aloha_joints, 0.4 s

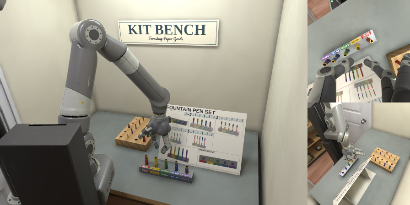R joints 15 21 -33 129 13 42 -120, 354 -275 135, 3 4 -100, 73 68 5, 28, tips 0 -26 175, 30 123 159, 0 25 178, -30 124 158. Torso joints 798. Base. Camera -603 -364 875, 89 10 -45, 8 -100 -6
[0.260, 0.369, -0.579, 2.250, 0.233, 0.737, -2.097, 0.18, 0.000, -0.026, 0.175, 0.030, 0.123, 0.159, 0.000, 0.025, 0.178, -0.030, 0.124, 0.158, 0.798, 0.000, 0.000, 0.000]

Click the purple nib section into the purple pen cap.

[-0.103, 0.411, -0.671, 2.245, 0.357, 0.703, -1.345, 0.18, 0.000, -0.026, 0.175, 0.030, 0.126, 0.156, 0.000, 0.024, 0.178, -0.030, 0.124, 0.157, 0.798, 0.000, 0.000, 0.000]
